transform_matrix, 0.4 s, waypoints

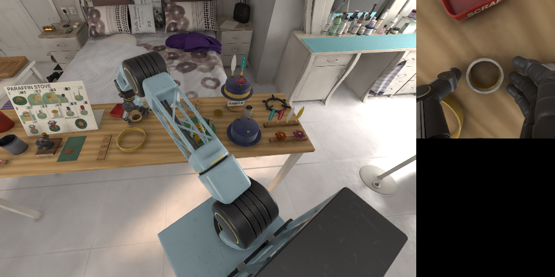R 961 76 29, 18 4 -98, 30 -95 2, 89, tips 0 -58 176, 30 55 178, 0 55 178, -30 55 178. Base. Camera 2 161 870, 50 -35 -79, -57 -82 0
matrix: 0.939 0.297 0.176 0.961 0.295 -0.955 0.036 0.076 0.178 0.018 -0.984 0.029; gripper: 0.089; thumb: 0.000 -0.058 0.176; index: 0.030 0.055 0.178; middle: 0.000 0.055 0.178; ring: -0.030 0.055 0.178
base: 0.000 0.000 0.000

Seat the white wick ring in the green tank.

matrix: 0.938 0.297 0.176 0.961 0.295 -0.955 0.036 0.076 0.179 0.018 -0.984 0.030; gripper: 0.066; thumb: 0.000 -0.045 0.176; index: 0.030 0.041 0.178; middle: 0.000 0.041 0.178; ring: -0.030 0.041 0.178
